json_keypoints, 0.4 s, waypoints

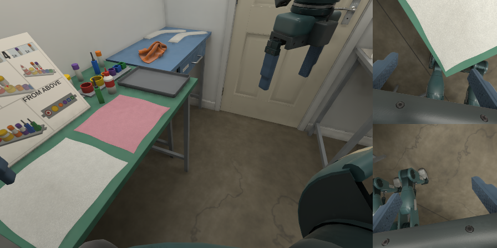R 339 -383 250, -1 -2 -100, 2 -100 2, 110. L 387 230 164, 0 0 -100, 0 -100 0, 110. Base. Head -25 42. Camera 105 -35 435, 67 -31 -67, -42 -91 0
{"right": {"points": [340.6, -380.6, 370.2, 338.3, -318.0, 248.9, 340.4, -448.0, 251.5]}, "left": {"points": [386.4, 230.0, 284.2, 386.6, 164.8, 164.3, 386.4, 294.8, 164.1]}, "base": [0.0, 0.0, 0.000], "head": [-0.437, 0.733]}

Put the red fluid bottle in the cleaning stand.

{"right": {"points": [340.2, -381.4, 370.3, 338.1, -318.8, 249.1, 340.1, -448.7, 251.6]}, "left": {"points": [386.5, 229.5, 284.3, 386.7, 164.4, 164.4, 386.5, 294.4, 164.3]}, "base": [28.8, -59.5, 0.146], "head": [-0.429, 0.732]}
